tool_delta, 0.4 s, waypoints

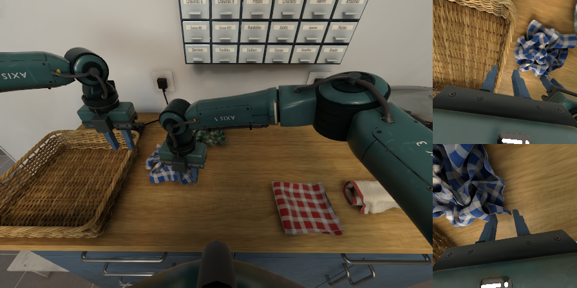R -83 426 329, 0 100 0, 99 0 -14, 34. L -255 336 370, 0 100 0, 100 0 0, 32. Base. Head 0 42. Camera 1359, 0 67 74, 100 0 0

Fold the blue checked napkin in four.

R500500519500500500500 L500500500500501500500 B500500500
